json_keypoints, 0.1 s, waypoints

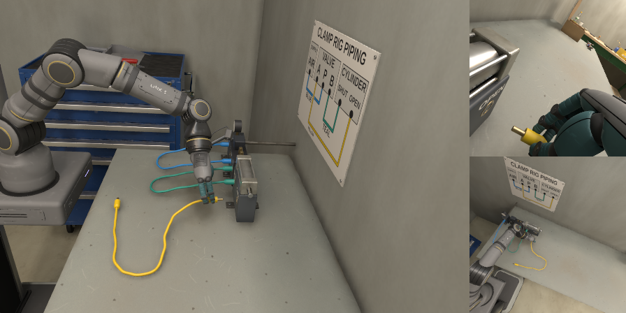R 559 -149 57, 20 -8 -98, -10 -99 6, 8, tips 12 27 105, 21 47 106, 5 49 105. Base. Camera 523 -857 571, 11 87 -48, 99 -8 9
{"arm": {"points": [534.0, -140.0, 174.4, 559.9, -134.9, 56.5, 557.1, -163.2, 58.1], "thumb": [12.3, 27.0, 104.8], "index": [20.8, 47.2, 106.2], "middle": [5.3, 48.9, 105.1]}, "base": [0.0, 0.0, 0.000]}

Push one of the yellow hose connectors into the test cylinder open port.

{"arm": {"points": [565.8, -137.8, 174.6, 592.3, -139.9, 57.1, 588.5, -159.5, 58.3], "thumb": [16.7, 43.0, 99.7], "index": [18.7, 37.6, 103.2], "middle": [4.6, 43.2, 102.6]}, "base": [-0.3, 0.6, 0.000]}
